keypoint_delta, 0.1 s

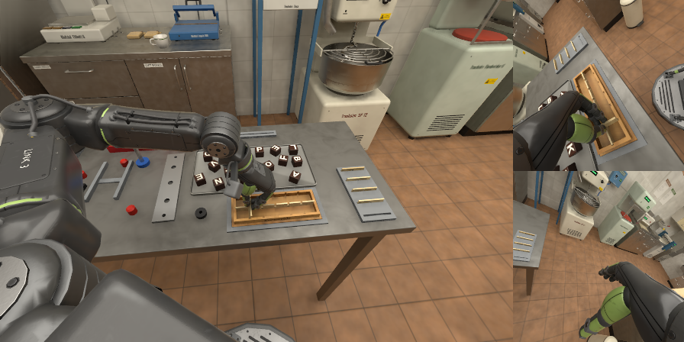R 533 141 67, 0 100 0, 45 0 89, 96, tips 15 -12 123, 21 106 124, 4 106 125, -13 107 122, -28 104 102. L -14 450 315, -27 96 2, -95 -26 -16, 0, tips 14 -39 125, 24 -53 126, 7 -54 125, -10 -43 56, -22 -42 51. Base. Head 27 47. Camera 489, 0 73 69, 100 0 0

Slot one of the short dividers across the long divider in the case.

R500500500500500500500500500 L496500500498501496507503498t502487496i498506498m499506497r500500501l500500500 B500500500
